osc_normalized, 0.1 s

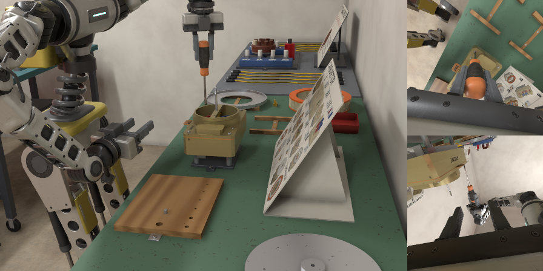R 267 -158 151, 25 96 15, -97 25 -1, 48. L 371 113 272, 0 -1 -100, 93 37 0, 29. Base. Camera 693 -1163 529, -24 90 -36, 97 24 -4

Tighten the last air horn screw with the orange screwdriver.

[0.000, 0.000, 0.000, 0.000, 0.000, 0.000, 0.12, 0.000, 0.000, 0.000, 0.000, 0.000, 0.000, 0.75, 0.000, 0.000, 0.000]
